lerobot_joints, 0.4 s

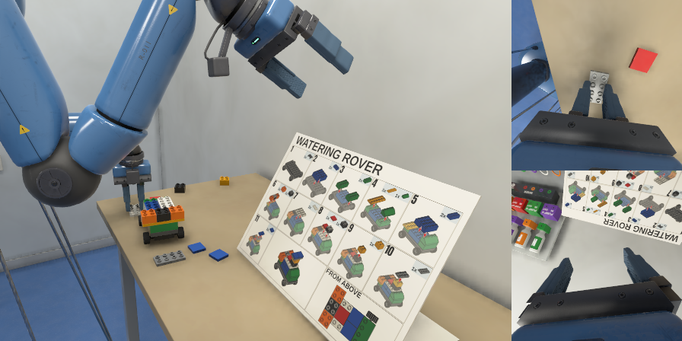R joints 4 12 141 0 -98 -32, 551 -249 410, 81 -6 -58, -25 86 -44, 94. L joints 6 -27 116 0 -89 -92, 265 235 20, 0 0 -100, 100 7 0, 25. Torso joints 741. Base. Camera 293 -762 449, 29 90 -32, 95 -30 3
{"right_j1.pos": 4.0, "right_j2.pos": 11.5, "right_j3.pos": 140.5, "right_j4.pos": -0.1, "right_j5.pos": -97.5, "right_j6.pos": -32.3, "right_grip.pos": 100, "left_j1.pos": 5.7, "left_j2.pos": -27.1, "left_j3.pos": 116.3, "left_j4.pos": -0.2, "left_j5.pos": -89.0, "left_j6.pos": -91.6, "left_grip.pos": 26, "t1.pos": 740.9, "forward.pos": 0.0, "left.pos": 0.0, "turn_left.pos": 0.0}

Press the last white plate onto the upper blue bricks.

{"right_j1.pos": 4.0, "right_j2.pos": 11.5, "right_j3.pos": 140.5, "right_j4.pos": -0.1, "right_j5.pos": -97.5, "right_j6.pos": -32.3, "right_grip.pos": 100, "left_j1.pos": 5.8, "left_j2.pos": -27.3, "left_j3.pos": 118.4, "left_j4.pos": -0.2, "left_j5.pos": -90.9, "left_j6.pos": -91.7, "left_grip.pos": 0, "t1.pos": 740.9, "forward.pos": 0.0, "left.pos": 0.1, "turn_left.pos": 0.0}
